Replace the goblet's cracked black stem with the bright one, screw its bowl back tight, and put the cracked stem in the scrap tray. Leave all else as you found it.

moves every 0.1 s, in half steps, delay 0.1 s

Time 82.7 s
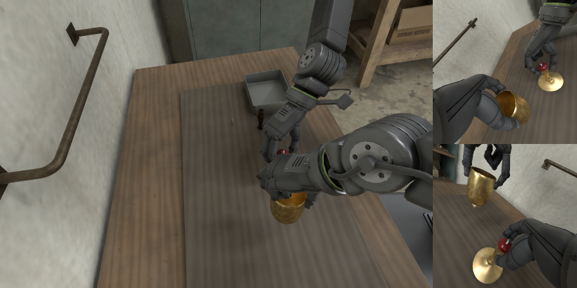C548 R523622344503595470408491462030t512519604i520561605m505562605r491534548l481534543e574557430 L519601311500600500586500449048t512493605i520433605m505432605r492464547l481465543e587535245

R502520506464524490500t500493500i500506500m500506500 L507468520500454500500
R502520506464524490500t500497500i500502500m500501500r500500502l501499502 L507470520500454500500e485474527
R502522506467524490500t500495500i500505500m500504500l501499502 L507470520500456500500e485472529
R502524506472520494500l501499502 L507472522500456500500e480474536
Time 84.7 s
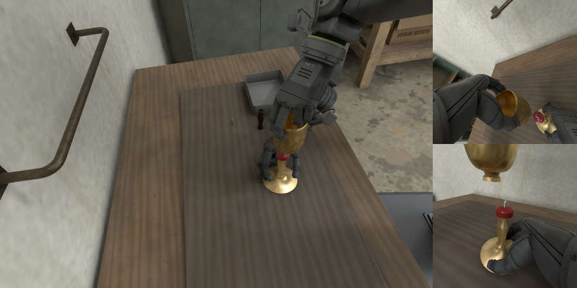C548 R523638344500580440401491487049t519508604i519565605m508575604r491534554l482533548e582582434 L523590340501600500565499576048t514493605i519433605m505432605r492464547l481465543e574515300

Rt494515499i500499500r500500498l500500498 L499518521500456500500e508502582
Rt493511499i500502500m497491500r500500498 L499520511500460500500t500471495i499514498e507508568
Rt493508499i500503500m497492500r500500498l500500498 L498516501500472500500e505508542
Rt493506500i500504500m497493501r500500498 L499510498
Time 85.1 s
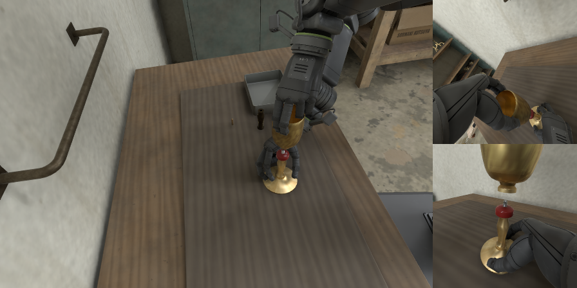C548 R523638344500580440401491487047t520509604i520563605m508575604r491534551l482533546e582582434 L523593344501600500543499590048t513493605i519433605m505432605r492464547l481465543e575515313

Rt493505500m497494501r500501499l500501499
Rt492504500i500503500l500501500
Rt493506500i500501500r500501501l500500501
Rt493509500i500499500m497492501
Rt493513499i500496500m497490500r500501499l500500499
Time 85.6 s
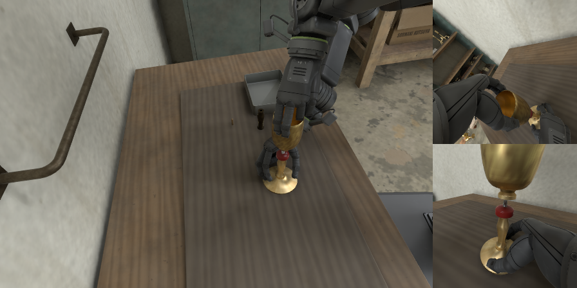C548 R523638344500580440401491487050t520509604i520567605m508575604r492535550l482534546e582582434 L523594344501600500540499592048t512493605i520433605m505432605r492464547l481465543e575516313

Rt493515499i500496500r500500498
Rt493514499r500500498l501501498
Rt493512499i499500500m497491500r500501498 L496500495
Rt493509499i500502500m497492500l500501499 L495502494
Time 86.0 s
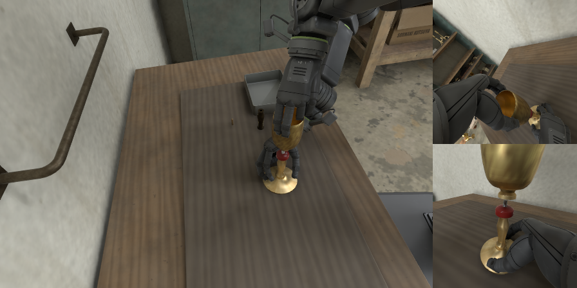C548 R523638344500580440401491487048t520509604i520563605m508575604r492535549l482534544e582582434 L523594344501600500540499592048t512493605i520433605m505432605r492464547l481465543e575516313

Rt493507500i500503500m497493501
Rt493505500i501503500m497494501r500499501l500500501
Rt493504500r500499502l501499502 L499500496
Rt493505500r500499503
Rt493509500i500499500m497493501r500500501
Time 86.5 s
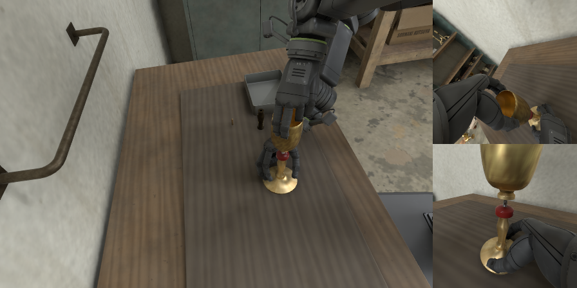C548 R523638344500580440401491487050t520509604i520567605m508575604r492535549l482534545e582582434 L523594343501600500540499592048t512493605i520433605m505432605r492464547l481465543e575516313

Rt493512499i500497500m497491500r500500499l500500499
Rt493513499r500500498 L498502497
L498504497
Rt493510499i499500500m497491500r500501498l500501499 L498508497
Rt493508500i500502500m497493501 L498510497
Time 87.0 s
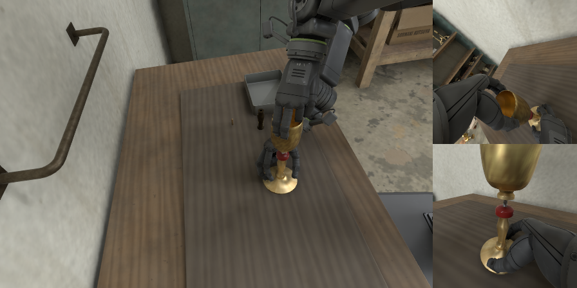C548 R523638344500580440401491487048t520509604i520564605m508575604r492535549l482534544e582582434 L522595343501600500540499592048t512493605i520433605m505432605r492464547l481465543e575516313

Rt493506500i500503500r499500500 L498510497
Rt493505500m497494501r500499502l500499501 L499510496
Ri500502500l500499502
Rt493508500i500499500m497493501r500500502
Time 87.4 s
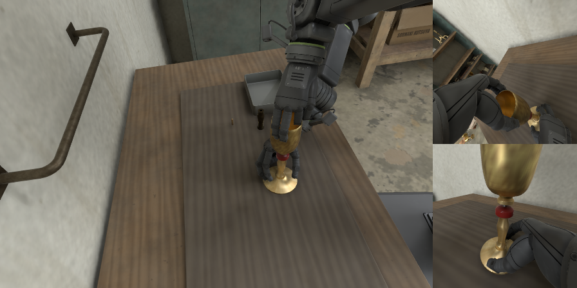C548 R523638344500580440401491487049t520509604i520566605m508575604r491535548l482535544e582582434 L522596343501600500540499592048t512493605i520433605m505432605r492464547l481465543e574517313

Rt493511499i500498500m497492500r500501500l501500500
Rt493513499i500496500m497491500r500501498
Rl500501498
Rt493511500i500499500 L500502497500502500500t501480498i499510499m500510498e495506494
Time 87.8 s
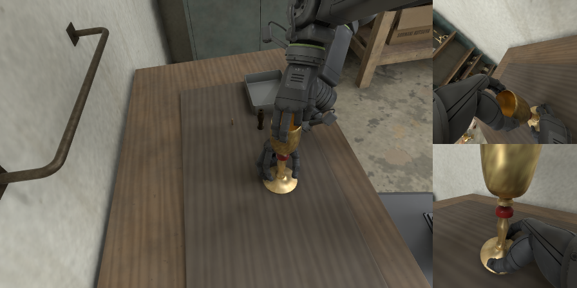C548 R523638344500580440401491487048t520509604i520564605m508575604r492536548l482534544e582582434 L522597343501600500540499592048t512493605i520433605m505432605r492464547l481465543e574517313

Rt493508500i500502500m497493501 L500502497500514500500t500494500i500503500m500503500e494504482
Rt493506500i500503500l500500501 L500502497500530500500t500501500i500499500m500499500e494500469
Rt493505500i500503500m497494501r500499502 L499502498500550500500t499500500
Rt492504500l501499502 L500502500500566500500t500491500i499504500m500504499r500502508l501502507
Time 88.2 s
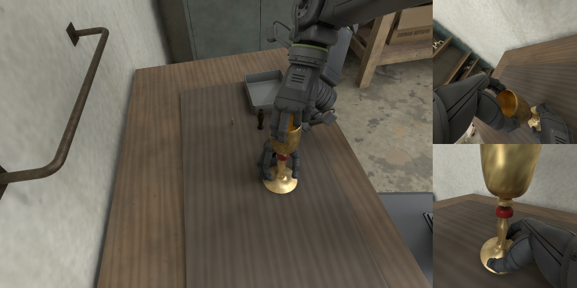C548 R523638344500580440401491487049t520509604i520566605m508575604r492536548l482535544e582582434 L522597343501600500554499584052t513495605i520431605m505430605r492464547l481465543e573517309

Rt493506500r500499502 L499502498500590500500t500480498i499510499m500510498r500502506l501502505e500486424
Rt493510499i500498500m497492500 L502502499502610499500t501470495i499515498m500515497r500500502l501501502e489512385
Rt493512499i500497500m497491500r500501499l500500499 L502502499502622499500t501467493i499516497m500516496r500500498l501499498e487532361
Rt493513499i500497500m497490500r500501498 L500502497503624500500t501469493
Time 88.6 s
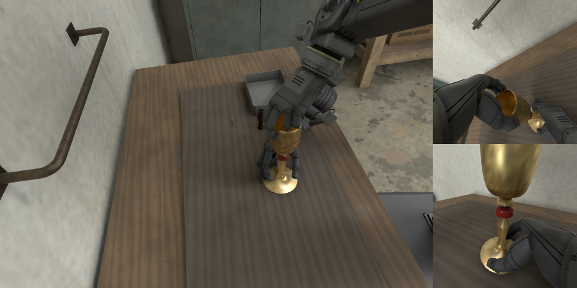C548 R523638344500580440401491487049t520509604i520565605m508575604r492535550l482534545e582582434 L522597343502600499593499537048t514492605i520432605m505431605r492465551l482467546e572517291

Rt493512499m497491500 L500502497501624502500t500473495i498514498m500514497r500500498l500500498
Rt493510500i500501500m497492501r499501498l500501499 L502502499503626500500t500477497i499511499m500511498r500500498l500500498
Rt493507500i500502500m497493501 L503502498502626499500t499483498i499508499m500509498e512544405
Rt493506500i500503500r500500501 L502502496502624499500t499488499i499506499m500507499r500499498
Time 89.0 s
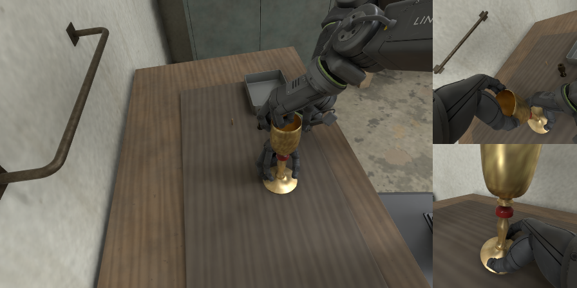C548 R523638344500580440401491487048t521509604i520564605m508575604r491536548l482535544e582582434 L523597344501600498596499471048t513492605i520432605m505431605r492466549l482466544e573521277

Rt492505500m497494501r500499502l500499502 L500502497503620500500t500491499i499505499m500506499l500499499e500576434
L498502497503618500500t500494500i499505500m500505500
Rt493509500i500499500m497493501 L498502497503618500500t501491500i500506500m501507499l500499500
Rt493511499i500498500m497491500l501500499 L499502496503622498500t501485499i499509500m501509499
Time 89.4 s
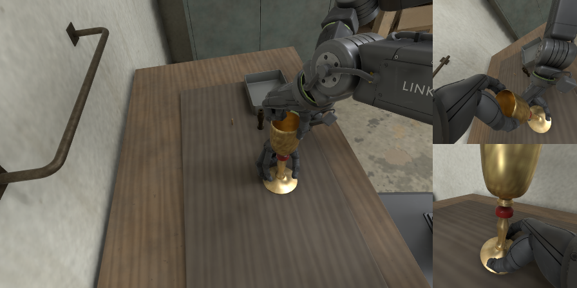C548 R523638344500580441401491487049t521509604i520566605m508575604r491535550l482534545e582582434 L523597344499600498543498410050t513494605i520431605m505430605r492465548l482465543e573537263

Rt493512499i500497500r500501498l501501498 L500502497503622498500t500476496i499513498m500513497
L502502499502620496500t500478497i499512499m500512498e468558563
Rt493510499i500499500m497491500l500501499 L500502500503594498500t500492500i500504500m500504500
Rt493508500i500502500m497492501 L500500500502564496500t500501500i500499500m500499500
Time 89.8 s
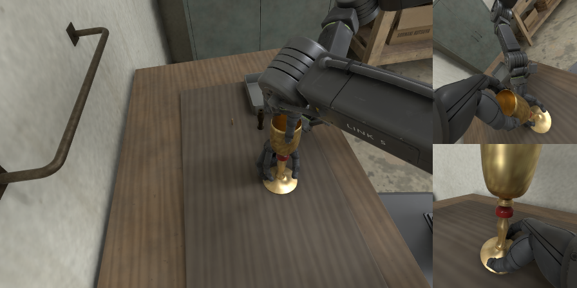C548 R523638344500580441401491487048t521509604i520564605m508575604r491536548l482535544e582582434 L523597343499600499481499402049t514493605i521432605m505431605r492465548l482465543e569548268

Rt492506500i500503500m497493501 L500502500500532497500t500501500
Rt492505500i500503500m497494501r500499501l500499501
Rr500499502l500499502
Rt493508500i500499500m497493501
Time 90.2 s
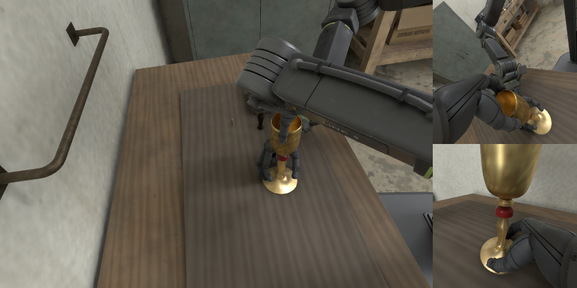C548 R523638344500580440401491487049t521509604i520567605m508575604r492535549l482534544e582582434 L523597343500600500461499408052t514495605i520430605m505430605r492465548l482465543e567550275

Rt493512499i500497500m497491500l501500500 L500500500t499498500
Rt493514499i500496500m497490500r500501499 Lt499501500i500497500m500497500
Rt493513499i500498500r500501498l500501498 L500500500500486500500e503492490
Rt493511499m497491500 L499502498500468500500t499502500
Rt492508500i500502500m497492501 L499502498500432500500t499503500i500497500m500497500
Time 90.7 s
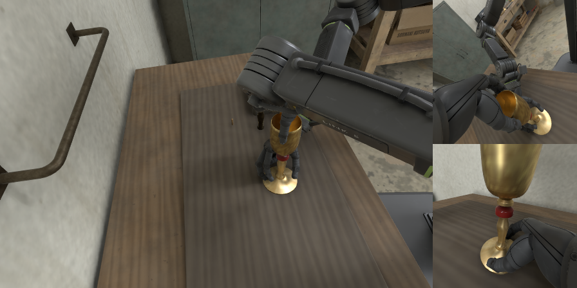C548 R523639344500580440401491487048t521509604i520564605m508575604r492536548l482535544e582582434 L523597344500600499465499406056t514497605i521428605m505427605r492465548l482465543e567549273

Rt492506500i500503500m497493501l500500501 L498502497501402502500e530460434
Rt492505500i500503500m497494501r500499501l501499502 L499500498501382502500t499500500i500497500m500498500r500502502l500500502
Rr500499502 L500500497503378500500r500501505l500502504e531406468
Rt492507500m497493501r500499502 L500498500503380500500m500499500l500501503
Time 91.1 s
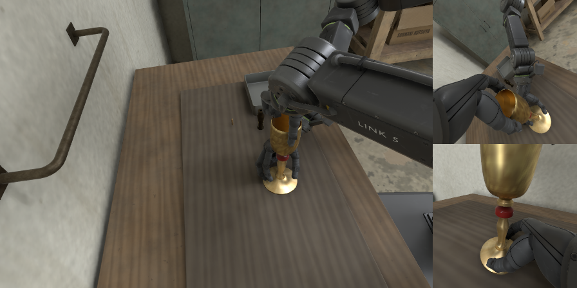C548 R523638344500580441401491487049t521509604i520566605m508575604r492535548l482534544e582582434 L523597343499600498524498403061t513499605i521425605m505425605r492466549l482465544e572539264

Rt493510499i500498500m497492500 L502500499503386500500t500499500i499499500r500500503e518404524
Rt493512499i500497500m497491500r500501499l500501499 L502500499503388500500r500500502l501501502e504452528
Rt493513499m497490500r500501498 L500500500503380500500l501501503
R500520497t493511499i500499500m497491500l500501498 L494498499502370503500r500500502
